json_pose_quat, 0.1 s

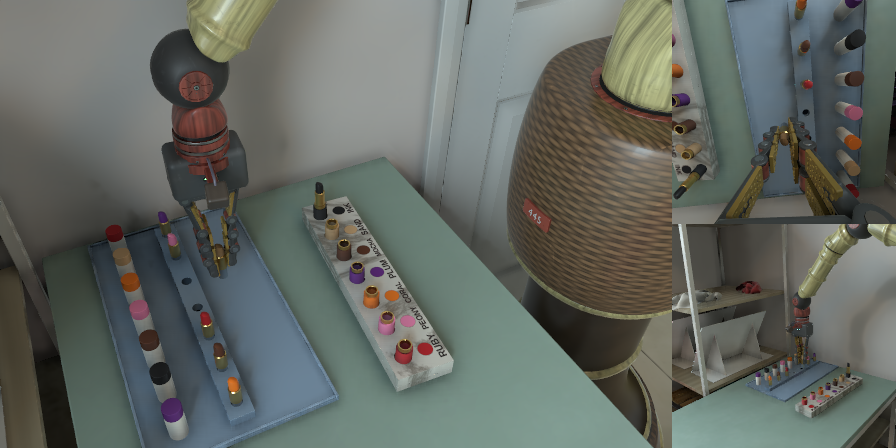R 690 -72 878, 1 -1 -100, 100 -5 1, 14. Base. Camera 799 549 1480, -31 -68 -67, -91 42 0
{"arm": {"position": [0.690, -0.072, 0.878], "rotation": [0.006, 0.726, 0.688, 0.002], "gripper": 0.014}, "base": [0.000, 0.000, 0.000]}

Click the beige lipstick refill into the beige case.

{"arm": {"position": [0.640, -0.083, 0.887], "rotation": [0.003, 0.726, 0.688, -0.001], "gripper": 0.000}}
